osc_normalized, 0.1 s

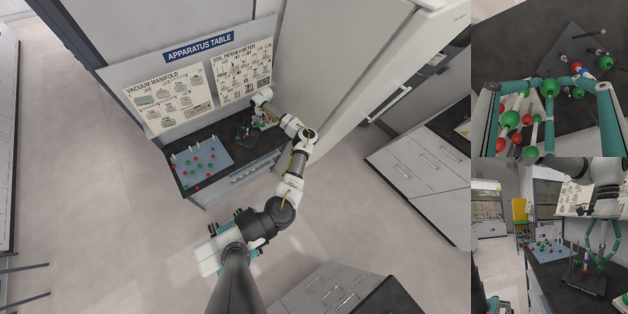R 625 -518 142, 2 1 -100, 74 68 3, 28, tips 0 -19 199, 18 11 199, -19 11 199. Base. Camera 36 -40 1108, 39 -19 -90, -45 -89 0

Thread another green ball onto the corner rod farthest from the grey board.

[0.001, 0.000, -0.107, 0.000, 0.000, 0.000, 0.84, 0.000, 0.000, 0.000, 0.000, 0.000, 0.000, 0.000, 0.000, 0.000, 0.000, 0.000, 0.000]
